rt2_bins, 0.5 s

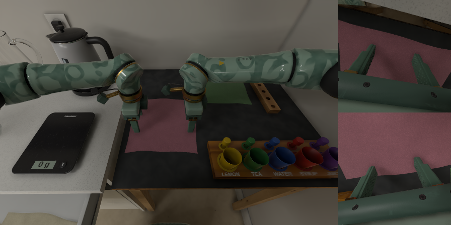R 476 -75 906, -3 -1 -100, 100 1 -3, 70. L 476 116 906, -2 1 -100, 100 1 -2, 70. Base. Head 0 50. Camera 157 0 1334, 64 0 -77, 0 -100 0

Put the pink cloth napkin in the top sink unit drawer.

0 135 128 120 128 127 128 92 135 129 121 128 127 128 93 128 128 128 128 128
